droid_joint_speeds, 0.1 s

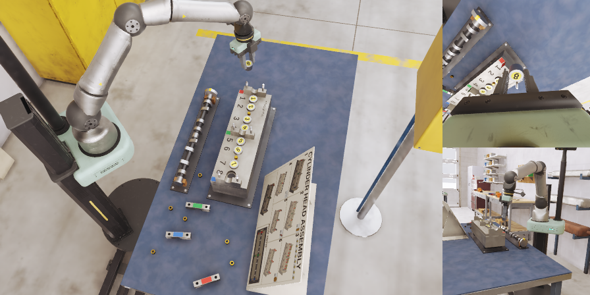R joints -3 39 -22 72 9 68 65, 648 -132 228, 2 -11 -99, 99 14 1, 32. Torso joints 575. Base. Camera 64 -971 1347, 23 46 -86, 83 -55 -7

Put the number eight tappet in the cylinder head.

[0.11, -0.28, -0.22, 0.51, 0.00, -0.16, 0.25, 1.00, 0.000, 0.000, 0.000, 0.00]
